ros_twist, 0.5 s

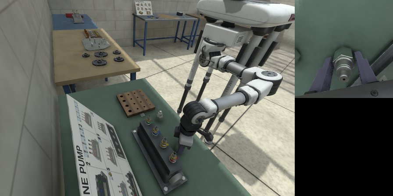R 701 269 30, 0 0 -100, 75 67 0, 40. Base. Camera 1063 439 596, -49 -60 -64, -81 58 8

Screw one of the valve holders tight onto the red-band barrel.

twist: {linear: {x: 0.001, y: 0.002, z: 0.020}, angular: {x: 0.00, y: 0.00, z: 0.01}}
gripper: {position: 0.020}
cmd_vel: {linear: {x: 0.000, y: 0.000}, angular: {z: 0.000}}
